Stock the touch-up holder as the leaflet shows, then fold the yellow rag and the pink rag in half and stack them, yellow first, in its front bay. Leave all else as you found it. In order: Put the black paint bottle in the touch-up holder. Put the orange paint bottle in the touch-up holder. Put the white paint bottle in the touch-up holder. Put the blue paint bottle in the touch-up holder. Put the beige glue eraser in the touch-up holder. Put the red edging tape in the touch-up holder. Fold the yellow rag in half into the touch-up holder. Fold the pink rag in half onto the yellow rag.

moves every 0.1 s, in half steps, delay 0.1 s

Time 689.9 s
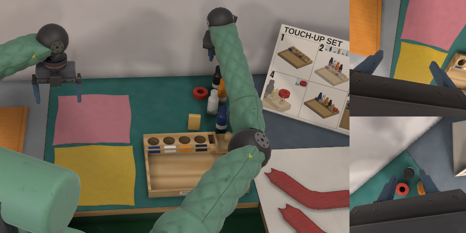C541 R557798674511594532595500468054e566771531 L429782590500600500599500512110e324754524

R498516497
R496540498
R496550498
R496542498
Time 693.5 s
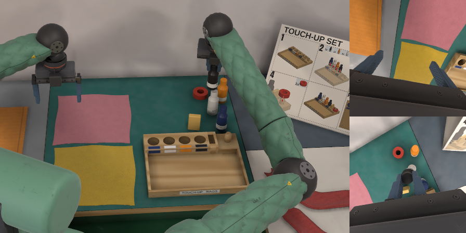C541 R547780633504594535599499489023e594775510 L429782590500600500599500512110e324754524

R477498392498484501500
R477500392498482501500
R476502395497482502500
R475510396498484501500
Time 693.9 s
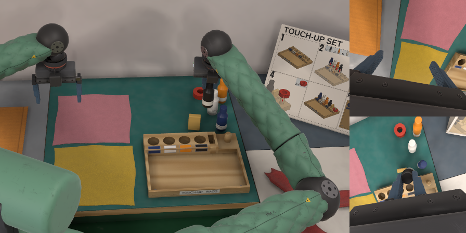C541 R542781610500594535600500502023e606777496 L429782590500600500599500512110e324754524

R480538413498486501500
R485564436498490501500
R491570464
R496558488
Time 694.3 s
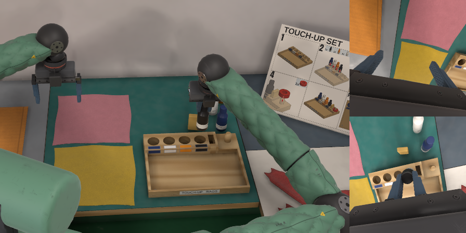C541 R538791594496594535599500511023e615777482 L429782590500600500599500512110e324754524

R498534497
hold
R499496496
hold
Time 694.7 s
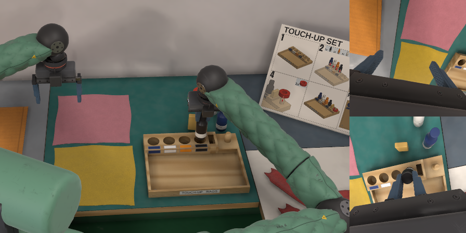C541 R538797594496594534599500511023e617778479 L429782590500600500599500512110e324754524

hold
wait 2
R499496498
R499496498
R499496498
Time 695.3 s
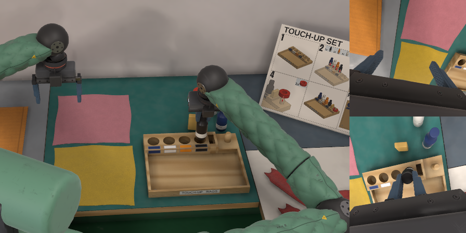C541 R539797594496594534599500511023e617778479 L429782590500600500599500512110e324754524

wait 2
R497504500
R494514499
R496524498
R499528498
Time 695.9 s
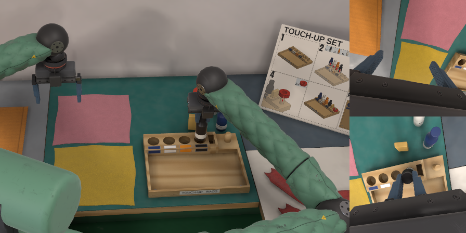C541 R538799594496594534599500511023e616779479 L429782590500600500599500512110e324754524

R499530498
R499526498
R498516497
R498502497
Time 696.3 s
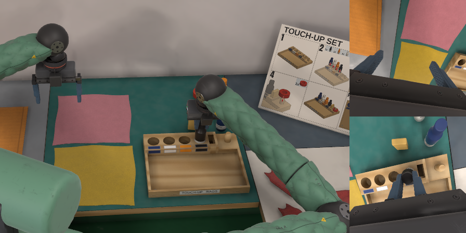C541 R538807594496594534599500511023e617781478 L429782590500600500599500512110e324754524

hold
hold
R499496498500498500513
hold
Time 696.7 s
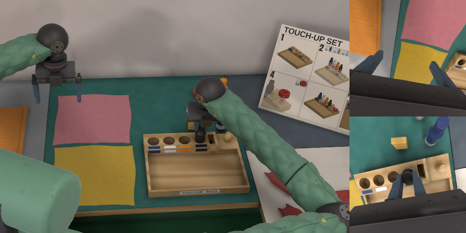C541 R538807594496594534599500511023e617781478 L429782590500600500599500512110e324754524

hold
hold
hold
hold
R499484498
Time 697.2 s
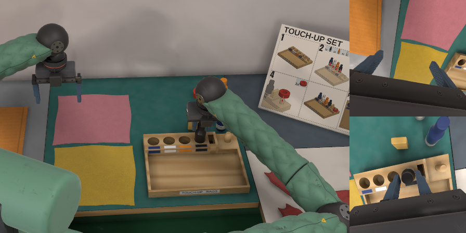C541 R538807594496594534599500512036e617781478 L429782590500600500599500512110e324754524

R499460498
R500434500500502500500
R501416504
R508420527500506500503
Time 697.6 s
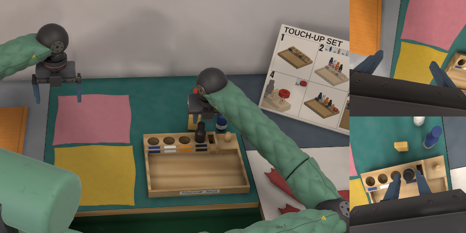C541 R538800594496594534599500511036e616779479 L429782590500600500599500512110e324754524

R519444558500512500500
R524470582500518500506
R530488593500520500500
R531496592502520499510
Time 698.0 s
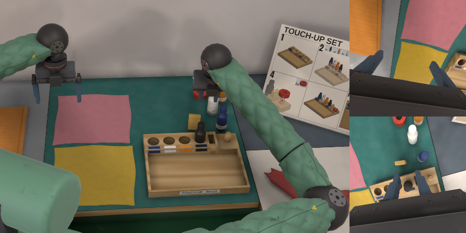C541 R543788609499594534600501501036e610778489 L429782590500600500599500512110e324754524

R531496592502520499500
R531494592502520499507e439510568
R530496593502520499500e434508569
R528498591503520498503
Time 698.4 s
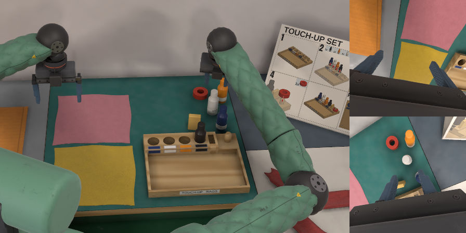C541 R550788627503594533599501487049e600779502 L429782590500600500599500512110e324754524

R531498594502520496500
R530510587500518497500
R525532576502516499500
R517550552502512499500
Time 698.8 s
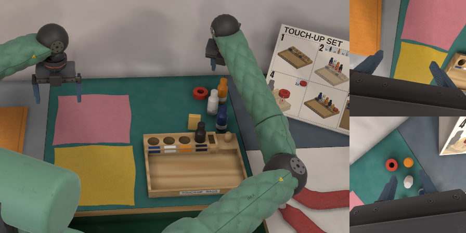C541 R557790649509594532596500472052e589776514 L429782590500600500599500512110e324754524

R508552524503506498500
R505540504503502498503
R500516497
hold
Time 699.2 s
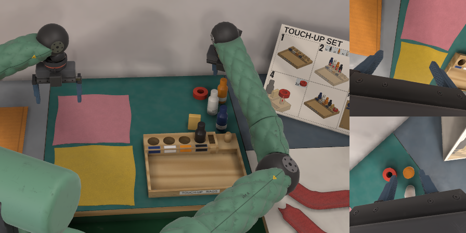C541 R559800655511594532595500468052e584779517 L429782590500600500599500512110e324754524

hold
hold
hold
hold
hold
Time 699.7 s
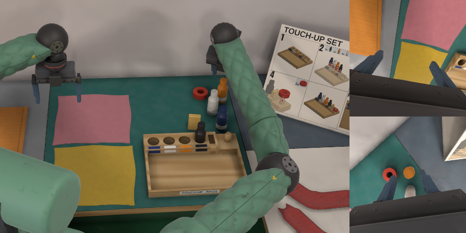C541 R559800655511594533595500468055e584779517 L429782590500600500599500512110e324754524

hold
hold
hold
R498494497
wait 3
R499514498
R500534500e480524507
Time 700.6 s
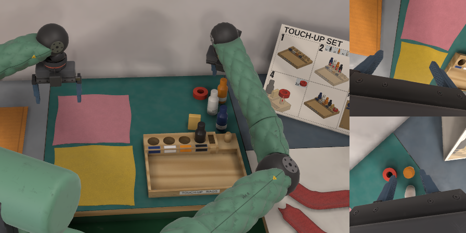C541 R559800655511594533595500468055e585779517 L429782590500600500599500512110e324754524

R500542500e477528510
R500538500500502500500
R499520498
hold
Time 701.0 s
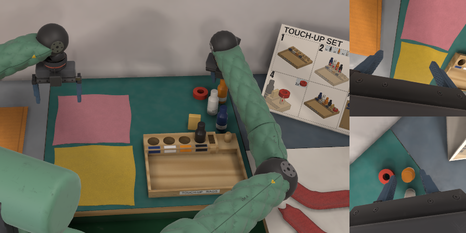C541 R560809655511594532595500468055e584783517 L429782590500600500599500512110e324754524

hold
hold
R499496498500500500460
R499496498500500500460
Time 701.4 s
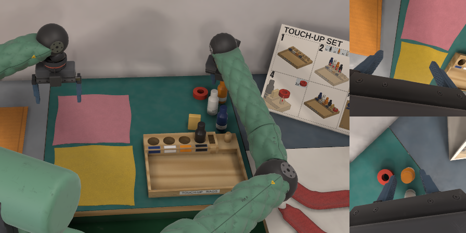C541 R559810655511594532595500468055e584784516 L429782590500600500599500512110e324754524

R499496498500500500460
R499494498500500500469
hold
hold
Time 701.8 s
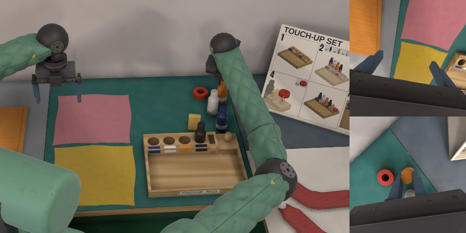C541 R560810655511594532595500468023e584784516 L429782590500600500599500512110e324754524

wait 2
R498468497
R498438497
R499412496
R497396492
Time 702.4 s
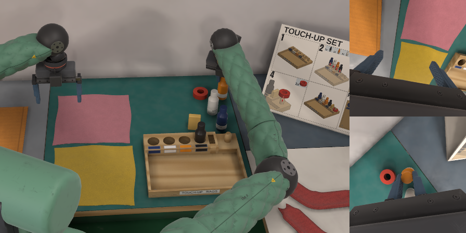C541 R560804655511594532595500468023e584781517 L429782590500600500599500512110e324754524

R488398477500496500500
R478410457500492500500e501482504
R467444432500486500500e518506484
R454476412500482500500
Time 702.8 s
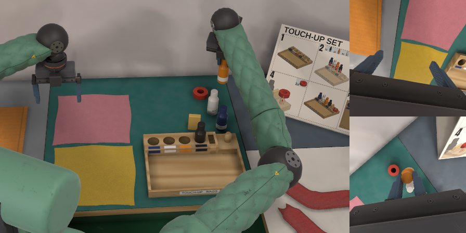C541 R558786652511594533595500470023e586774517 L429782590500600500599500512110e324754524

R450494403498482501500
R447498400498480501500
R444498399498480501500
R446498401498480501500
